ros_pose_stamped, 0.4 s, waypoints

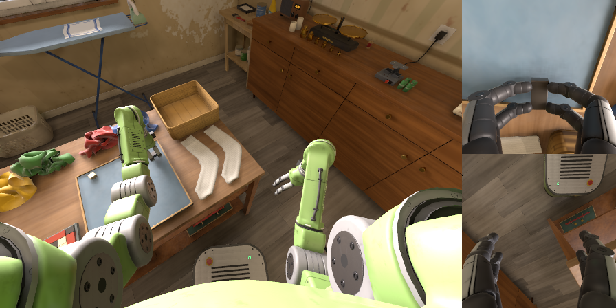R 360 -285 71, 0 0 -100, 0 100 0, 126, tips 18 -74 147, 18 74 147, -18 74 147, -18 -74 147. L 597 337 32, 0 0 -100, 83 55 0, 21, tips 18 19 130, 18 -18 130, -18 -18 130, -18 18 130. Base. Camera 104 -5 746, 55 -4 -84, -8 -100 0
right_pose: {position: {x: 0.3598, y: -0.2848, z: 0.0709}, orientation: {x: 0.000, y: -1.000, z: 0.000, w: 0.001}}
right_gripper: {position: 0.1261}
right_thumb: {thumb_x: 0.0184, thumb_y: -0.0738, thumb_z: 0.1467}
right_index: {index_x: 0.0184, index_y: 0.0737, index_z: 0.1467}
right_middle: {middle_x: -0.0184, middle_y: 0.0737, middle_z: 0.1467}
right_ring: {ring_x: -0.0184, ring_y: -0.0737, ring_z: 0.1467}
left_pose: {position: {x: 0.5970, y: 0.3374, z: 0.0319}, orientation: {x: 0.472, y: 0.882, z: 0.001, w: 0.001}}
left_gripper: {position: 0.0207}
left_thumb: {thumb_x: 0.0184, thumb_y: 0.0189, thumb_z: 0.1297}
left_index: {index_x: 0.0184, index_y: -0.0178, index_z: 0.1295}
left_middle: {middle_x: -0.0184, middle_y: -0.0178, middle_z: 0.1301}
left_ring: {ring_x: -0.0184, ring_y: 0.0185, ring_z: 0.1303}
base: {forward: 0.0000, left: 0.0000, turn_left: 0.000}

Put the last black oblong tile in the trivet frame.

right_pose: {position: {x: 0.3593, y: -0.2850, z: 0.0711}, orientation: {x: 0.000, y: -1.000, z: 0.001, w: 0.000}}
left_pose: {position: {x: 0.5447, y: 0.3669, z: 0.0529}, orientation: {x: 0.372, y: 0.928, z: -0.001, w: 0.002}}
left_gripper: {position: 0.0057}
left_thumb: {thumb_x: 0.0184, thumb_y: 0.0154, thumb_z: 0.1283}
left_index: {index_x: 0.0184, index_y: -0.0113, index_z: 0.1270}
left_middle: {middle_x: -0.0184, middle_y: -0.0103, middle_z: 0.1261}
left_ring: {ring_x: -0.0184, ring_y: 0.0094, ring_z: 0.1265}
base: {forward: -0.0001, left: 0.0000, turn_left: 0.000}
